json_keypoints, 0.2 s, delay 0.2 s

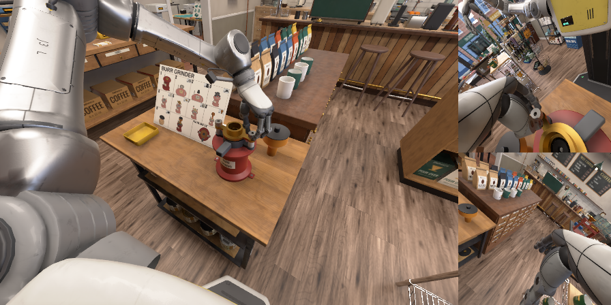R 406 -388 444, 0 0 -100, 100 0 0, 104, tips 9 -10 133, 25 112 135, 7 113 135, -11 113 131. L 533 141 214, 0 2 -100, 33 94 1, 16, tips 16 -35 134, 26 -67 135, 7 -67 134, -11 -47 60. Base. Head 25 45. Camera 128 34 546, 64 29 -71, 42 -91 0
{"right": {"points": [406.2, -388.5, 564.1, 344.0, -388.3, 444.2, 467.7, -388.1, 443.9], "thumb": [8.8, -10.0, 133.1], "index": [24.9, 112.2, 134.9], "middle": [6.5, 112.7, 135.3], "ring": [-11.4, 113.1, 131.4]}, "left": {"points": [533.6, 138.9, 334.3, 539.0, 157.8, 214.6, 527.1, 123.8, 214.1], "thumb": [16.0, -34.7, 133.6], "index": [26.2, -66.5, 135.0], "middle": [6.6, -67.4, 134.4], "ring": [-10.8, -47.1, 60.0]}, "base": [0.0, 0.0, 0.000], "head": [0.433, 0.791]}

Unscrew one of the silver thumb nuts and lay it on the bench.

{"right": {"points": [405.9, -388.8, 564.0, 343.9, -388.7, 444.1, 467.6, -388.6, 443.9]}, "left": {"points": [531.7, 140.4, 336.0, 528.6, 150.7, 216.0, 535.4, 130.5, 216.0], "thumb": [18.0, -66.7, 120.6], "index": [22.8, -49.9, 129.1], "middle": [5.5, -52.8, 128.0], "ring": [-10.8, -46.4, 60.4]}, "base": [0.0, 0.2, 0.000]}
